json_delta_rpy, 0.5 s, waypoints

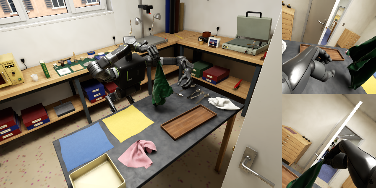R 539 -66 419, 69 12 -71, 70 12 70, 0, tips 13 44 125, 22 49 125, 5 51 125, -12 48 122, -28 49 109. L 566 136 158, -5 -90 -43, -99 9 -8, 27, tips 15 -26 124, 21 -67 125, 4 -68 125, -13 -68 122, -28 -69 110. Base. Camera 1319 -738 823, -70 46 -54, 59 80 -8

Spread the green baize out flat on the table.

{"right": {"position": {"x": 0.3, "y": 0.7, "z": 0.4}, "rotation": {"roll": 0.0, "pitch": -0.1, "yaw": 0.1}, "thumb": {"thumb_x": 6.0, "thumb_y": 35.5, "thumb_z": -18.8}, "index": {"index_x": -3.2, "index_y": -20.5, "index_z": -10.6}, "middle": {"middle_x": -0.1, "middle_y": -10.3, "middle_z": -5.4}, "ring": {"ring_x": 0.0, "ring_y": -0.1, "ring_z": 0.0}, "little": {"little_x": 0.2, "little_y": 0.6, "little_z": 0.0}}, "left": {"position": {"x": 0.0, "y": 0.1, "z": 0.0}, "thumb": {"thumb_x": 0.0, "thumb_y": -0.1, "thumb_z": 0.0}, "index": {"index_x": 0.0, "index_y": -0.2, "index_z": -0.1}, "middle": {"middle_x": 0.2, "middle_y": -0.1, "middle_z": -0.1}, "ring": {"ring_x": 0.2, "ring_y": -0.1, "ring_z": 0.1}, "little": {"little_x": 0.0, "little_y": -0.2, "little_z": 0.0}}, "base": {"forward": -0.5, "left": -0.1, "turn_left": 0.0}}
